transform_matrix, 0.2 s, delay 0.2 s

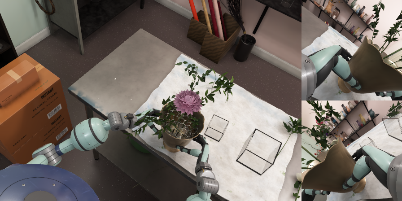R 558 -251 1017, 43 85 -31, 87 -48 -9, 90, tips 14 -7 124, 21 102 125, 4 95 125, -12 92 122. L 592 -138 1013, -4 -95 -31, -100 2 10, 90, tips 14 10 124, 21 -99 125, 4 -92 125, -12 -91 122. Camera -49 -206 2093, 56 13 -82, 35 -93 9
right matrix: 0.221 0.874 0.432 0.558 0.233 -0.478 0.847 -0.251 0.947 -0.087 -0.309 1.017; gripper: 0.090; thumb: 0.014 -0.007 0.124; index: 0.021 0.102 0.125; middle: 0.004 0.095 0.125; ring: -0.012 0.092 0.122
left matrix: 0.088 -0.995 -0.045 0.592 -0.311 0.015 -0.950 -0.138 0.946 0.098 -0.308 1.013; gripper: 0.090; thumb: 0.014 0.010 0.124; index: 0.021 -0.099 0.125; middle: 0.004 -0.092 0.125; ring: -0.012 -0.091 0.122

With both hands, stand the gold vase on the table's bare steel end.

right matrix: 0.220 0.877 0.427 0.556 0.233 -0.472 0.850 -0.241 0.947 -0.087 -0.308 1.028; gripper: 0.074; thumb: 0.016 0.002 0.125; index: 0.021 0.095 0.127; middle: 0.004 0.092 0.125; ring: -0.012 0.091 0.122
left matrix: 0.090 -0.995 -0.044 0.587 -0.309 0.014 -0.951 -0.145 0.947 0.099 -0.306 1.024; gripper: 0.076; thumb: 0.016 0.001 0.126; index: 0.021 -0.095 0.126; middle: 0.004 -0.090 0.125; ring: -0.012 -0.090 0.122
